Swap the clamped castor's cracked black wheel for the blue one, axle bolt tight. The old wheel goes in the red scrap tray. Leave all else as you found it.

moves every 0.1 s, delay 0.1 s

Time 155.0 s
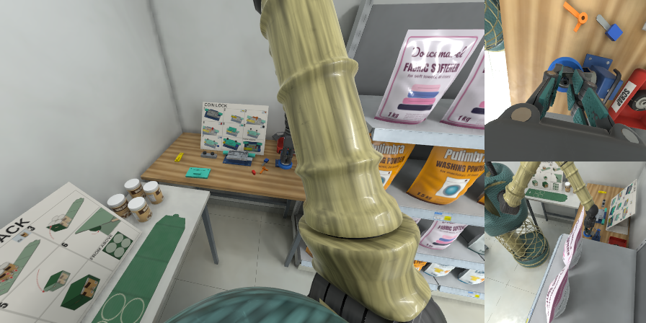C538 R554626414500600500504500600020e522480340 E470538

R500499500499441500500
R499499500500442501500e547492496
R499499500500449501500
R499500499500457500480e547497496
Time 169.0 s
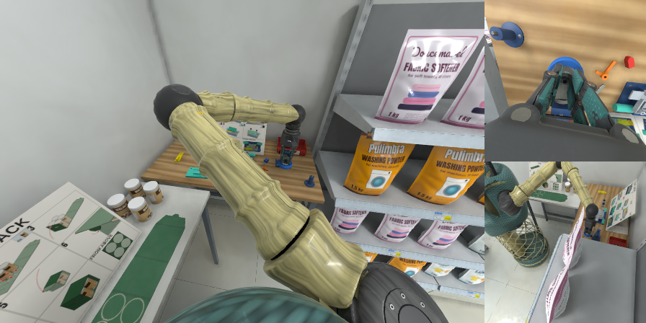C538 R555626415500600500403500526020e459538349 E470538

R499500500499447500500e507483498
R500500499499447500500e507485498
R500499500500447500500
R500499500500447500500e511480498
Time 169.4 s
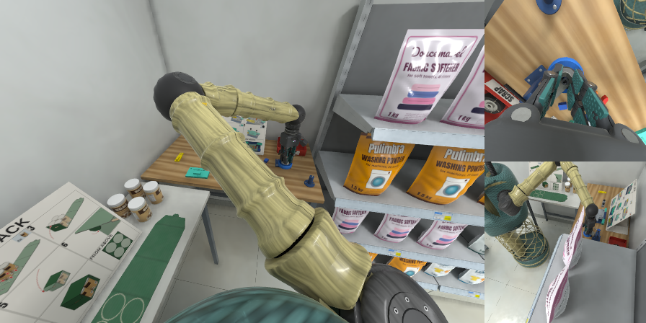C538 R555626414501600500419501441020e463528348 E470538

R500499499499446500500e510481498
R499499499499446500500e512480498
R500499500500447500500e515478498
R500499500500447501500e516478498
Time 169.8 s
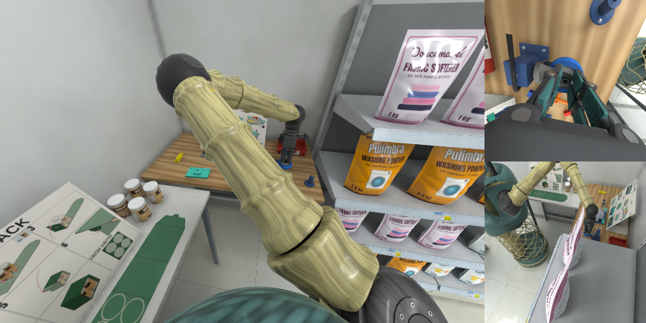C538 R555626414500600500486500401020e468519347 E470538

R500499500500446500500
R500499500500445500500e519475496
R499499499500444500500
R499499499499444500500e523474496
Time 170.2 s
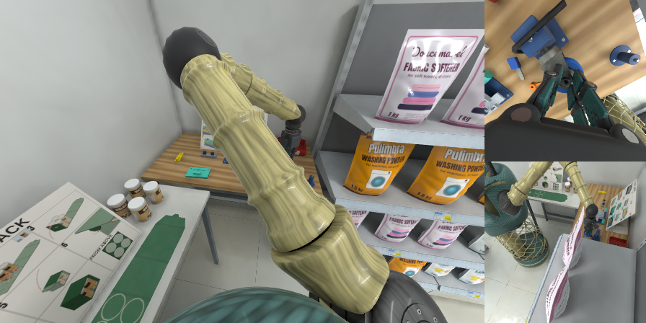C538 R555626415500600501562501422020e477508345 E470538

R500499500499444500500e525475497
R500500500500444500500e527474497
R500499500500444501500
R500499499500444500500e534473496
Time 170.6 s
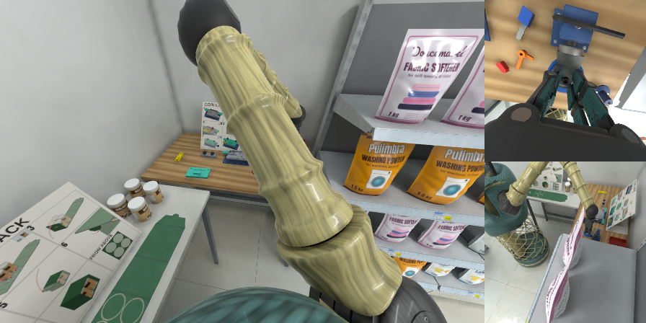C538 R555626414500600500600500494020e489497344 E470538

R500499499500444500500
R499499500500444500500e537477495
R500499500500444500500
R500500499499445500500e542480495
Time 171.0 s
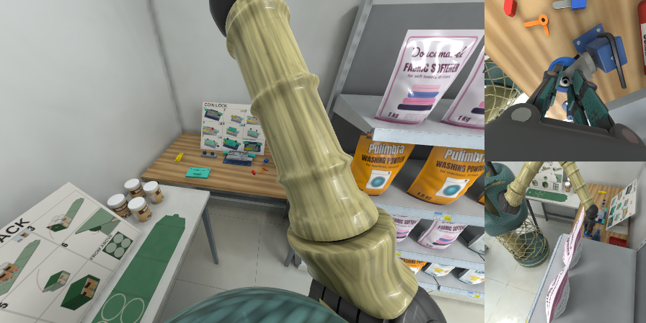C538 R555626414500600500578500562020e501489342 E470538

R500499500499445500500e543481496
R499499500500444500500e544483496
R499499500500444501500
R500500499499445501500e547489496
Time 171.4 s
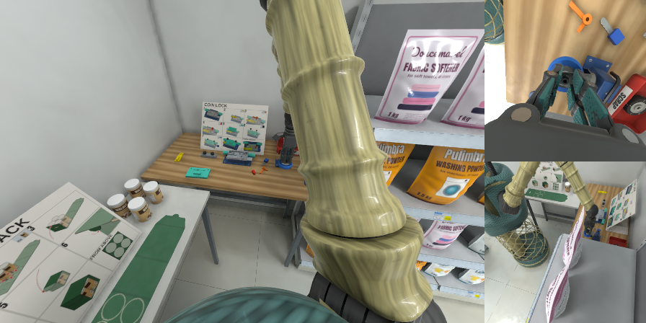C538 R554626414500600500496500600020e525479340 E470538

R501500500500445500500
R500500500500445500500e544494496
R499499499500451501500
R499499499500461500480e545498497
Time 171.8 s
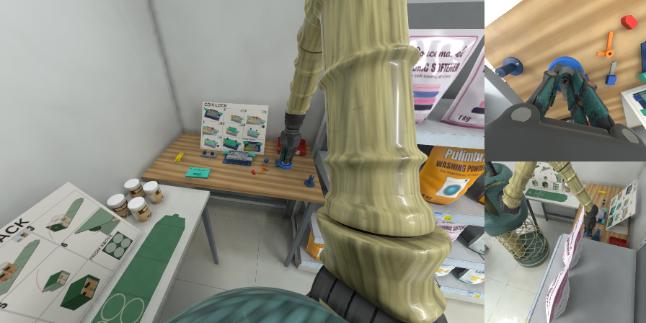C538 R555626414500600500425500566020e544476338 E470538

R500500500500477500500
R500500500
hold
R499500500500505500500
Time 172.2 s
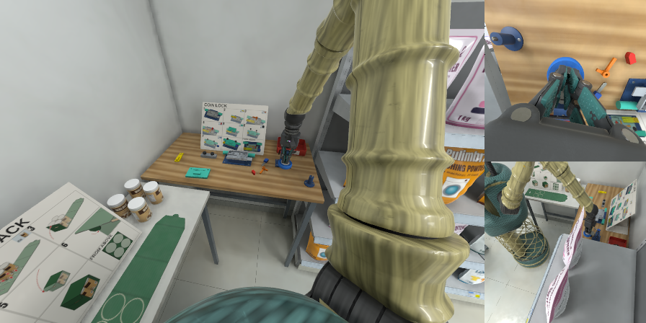C538 R554626414500600500409500541007e552476337 E469538

R499500499500524500500
R500500499500545500500
R499500499500556499500e452503504
R499499499500558499500e446506504
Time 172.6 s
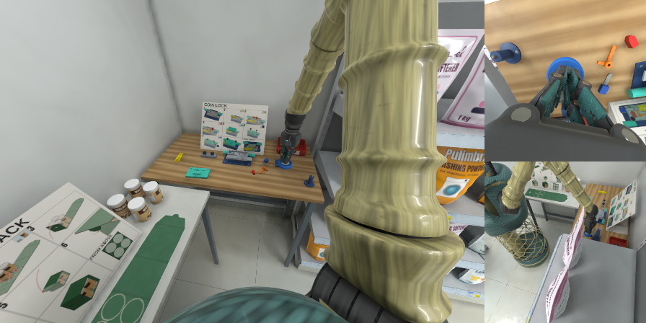C538 R554626414499600500436500577007e540476338 E470538

R499499499500558499500
R500499499500558499500e447512505
R500499499500557499500
R500499499500557499500e447518505
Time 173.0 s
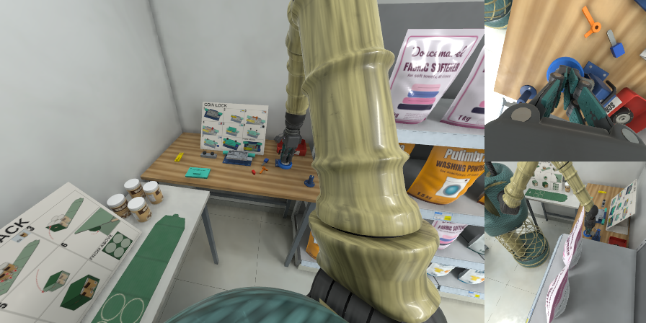C538 R555626414499600500516500599007e520481340 E469538

R500499499500557499500
R499499499499557499500
R499499499499557499500e451526505
R499499499500557499500
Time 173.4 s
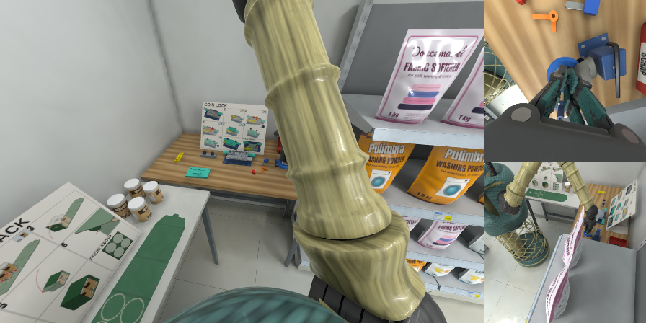C538 R555626414499600500585501552007e500489342 E470538

R499499500500557498500e456529505
R500499500500557499500e459530505
R500499500500557499500
R500499500500557499500e468530504
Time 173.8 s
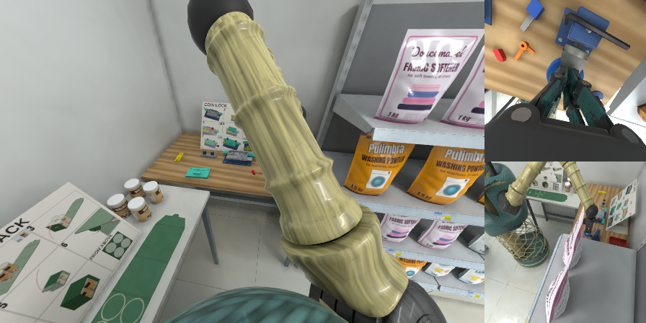C538 R555626414499600501595501470005e484501344 E470538

R500499500500558500500
R499499500500558500500e474529504
R500500500500556499500
R499500500500555499500e478527503
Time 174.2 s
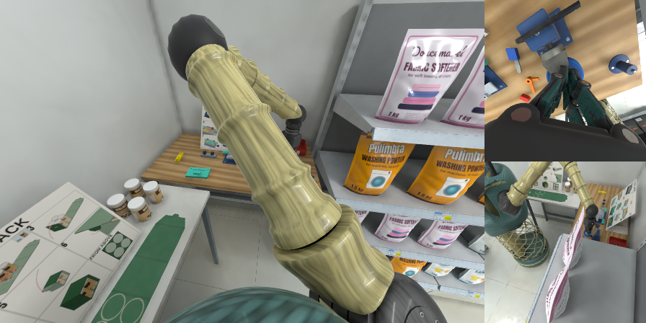C538 R555626414499600500540500408005e472513346 E469538

R499500500500554499500
R499500500500554500500e483524503
R500500500501555500500
R500500499501555499500e486523502
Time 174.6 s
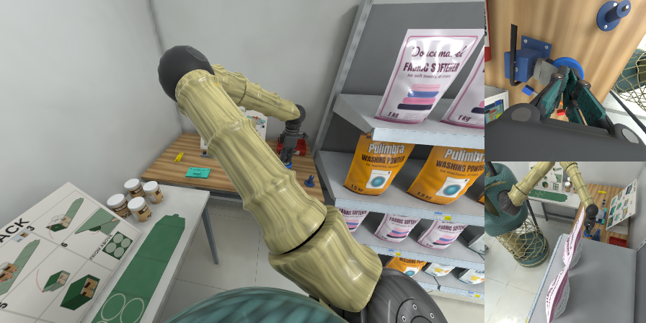C538 R555626414500600500461500408004e466523347 E470538

R500500500500554499500e487523502
R499500500500553500500e489521502
R499500500500552500500
R500500500500552500500e492518502
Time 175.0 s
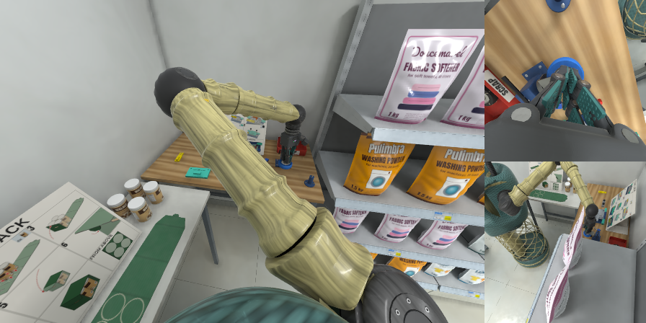C538 R555626414500600500407500464004e461532348 E470538

R500500500500550500500
R500500500500546499500e493517502
R500501500500537499500
R499501500500521500500
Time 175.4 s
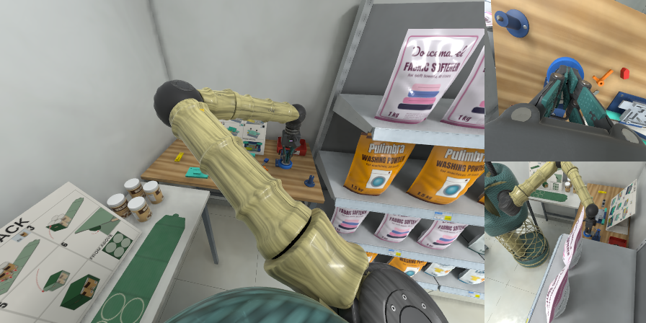C538 R555626414500600500405500531006e458539349 E470538

hold
hold
hold
hold
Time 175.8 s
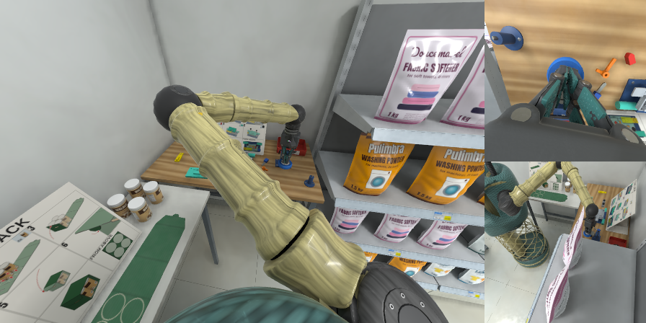C538 R555626415500600500409500541006e458539349 E470538

hold
hold
hold
R500501500500501500517
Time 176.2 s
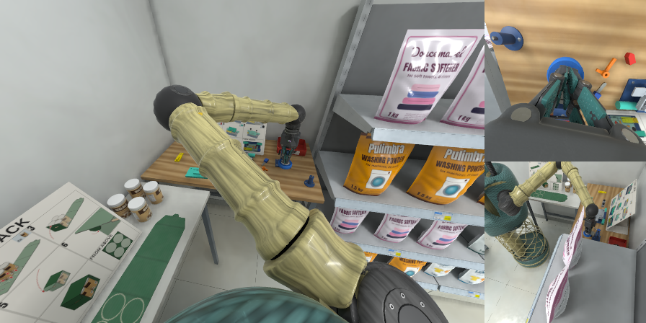C538 R555626415500600500409500541006e458539349 E470538

hold
hold
hold
hold
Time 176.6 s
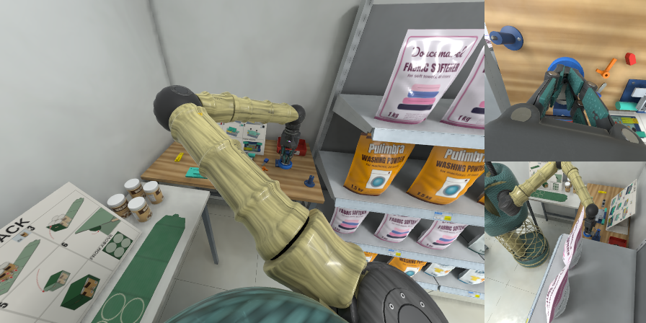C538 R555627414500600500409500541018e458539349 E470538

hold
R500499500500493500500
R500498500500478500500e503493499
R500498499499469500500
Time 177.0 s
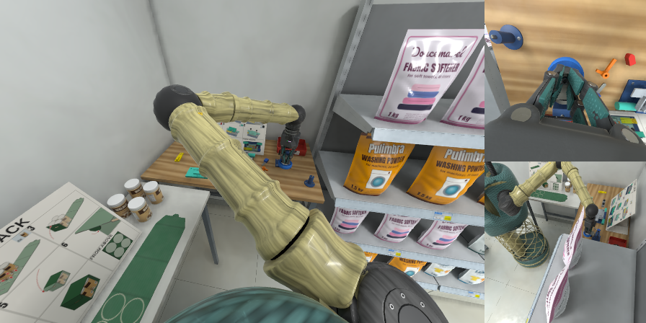C538 R555627415500600500405500533020e459537349 E470538

R500498499499469500500e504490499
R500494500500477500500
R501486500500489500500
R501483502500492500500
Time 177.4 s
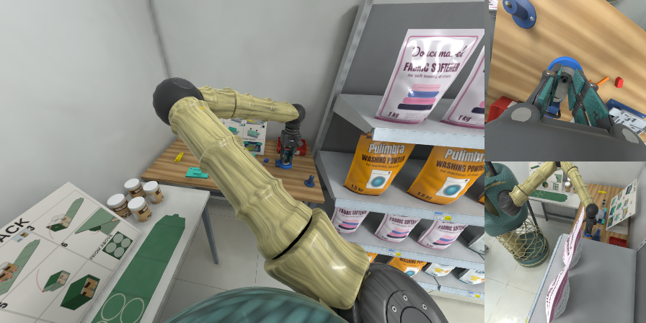C538 R555624415500600500400500495024e460533348 E470538

R502487506500487500503e505492500
R503495512500476500500e509494505
R504499519499465500500e515491509
R505500523500457500500e519488510
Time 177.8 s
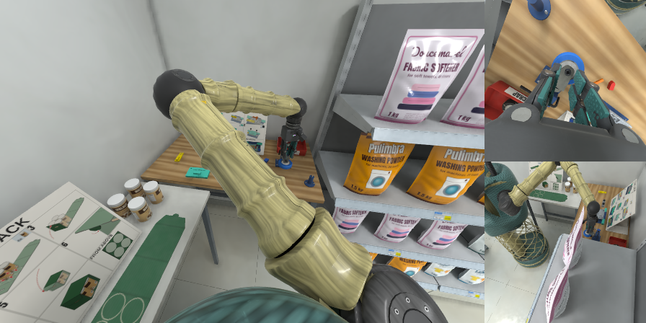C538 R556620418500600500405500468027e464529349 E470538

R505499524500454500500e521488510
R505499523500454500500e522488510
R505499523500455500500e522488510
R504500520500462500500e519489508
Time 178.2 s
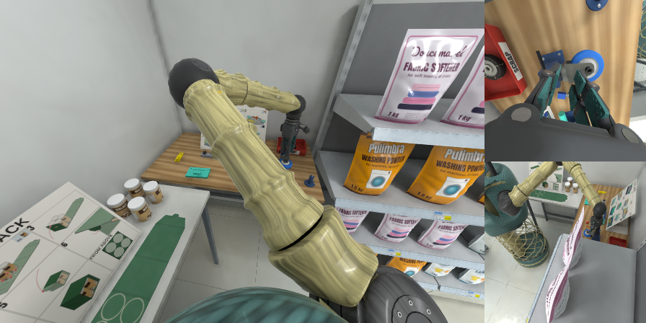C538 R558620429500600500446500416027e474524354 E470538

R503500514500473500500e514492506
R501499508501484500500e508496503
R500499503501493500500
R499499500
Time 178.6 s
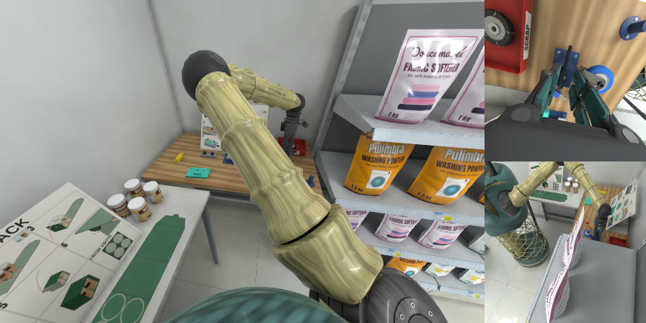C538 R559620434500600500479500402027e478522355 E470538

hold
hold
hold
hold
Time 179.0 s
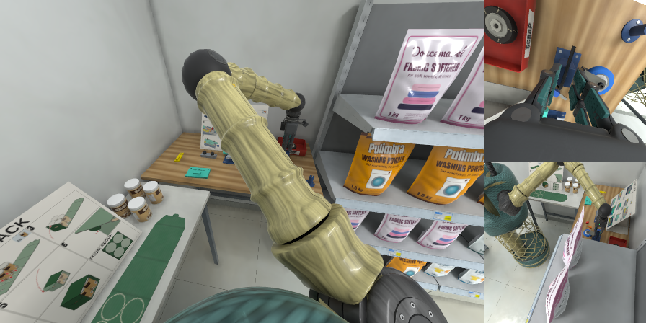C538 R559620434501600500480500402027e477522355 E470538

hold
hold
hold
hold
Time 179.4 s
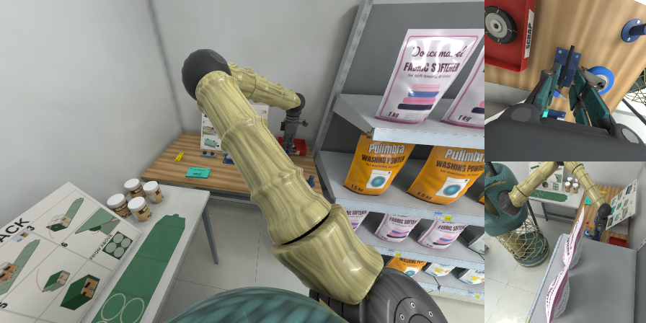C538 R559620434501600500480500402027e477522355 E470538

hold
hold
hold
hold
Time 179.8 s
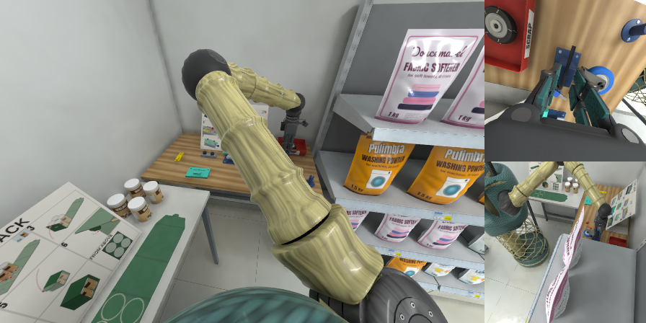C538 R559620434501600500479500402027e477522355 E470538

hold
hold
hold
hold
